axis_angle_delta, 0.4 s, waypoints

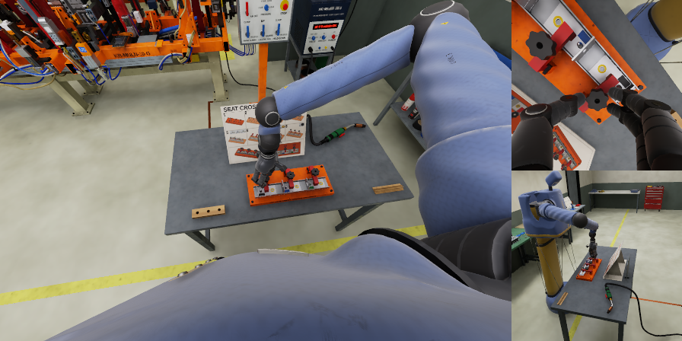R 534 -117 103, 0 0 -100, -69 73 0, 37, tips 0 -31 177, 15 29 178, -15 29 177. Base. Head -8 58. Camera 125 -16 839, 52 -7 -85, -14 -99 0

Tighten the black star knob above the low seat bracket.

position: 0.1 0.1 0.1; rotation: 0.00 0.00 1.00 45.5; gripper: 3.7; thumb: 0.0 0.1 0.0; index: 0.0 -0.1 0.0; middle: 0.0 0.0 0.1
base: 0.0 0.0 0.0
